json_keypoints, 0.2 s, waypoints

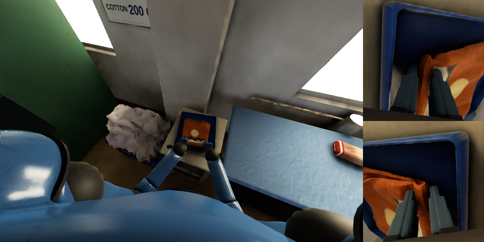R 482 -93 848, 58 9 -81, -81 0 -59, 20. L 482 51 849, 58 -9 -81, 81 0 59, 20. Base. Head 10 55. Camera 101 13 1682, 56 10 -82, 18 -98 0
{"right": {"points": [411.4, -103.0, 945.1, 497.8, -92.5, 860.1, 465.4, -92.6, 836.5]}, "left": {"points": [412.0, 61.5, 945.5, 498.1, 50.7, 860.3, 466.0, 50.8, 837.0]}, "base": [0.0, 0.0, 0.000], "head": [0.176, 0.961]}

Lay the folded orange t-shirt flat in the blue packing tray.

{"right": {"points": [412.2, -102.9, 945.5, 500.0, -92.3, 861.5, 464.5, -92.4, 835.8]}, "left": {"points": [412.7, 61.3, 946.1, 498.7, 50.5, 860.8, 466.5, 50.6, 837.6]}, "base": [0.1, 0.2, 0.000]}
